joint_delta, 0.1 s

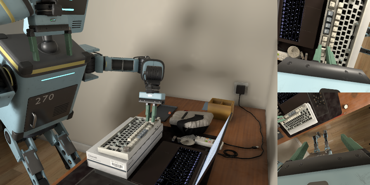R joints 158 32 -78 95 -53 115 -105, 400 -149 1216, 1 0 -100, 0 -100 0, 110. L joints 111 51 -79 104 -90 78 -28, 537 204 885, 11 -29 -95, -98 -18 -6, 16. Torso joints 360. Base. Camera 1073 -561 1319, -59 75 -31, 79 61 -2

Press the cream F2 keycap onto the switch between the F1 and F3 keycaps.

L497498499497498498499498 B500500500
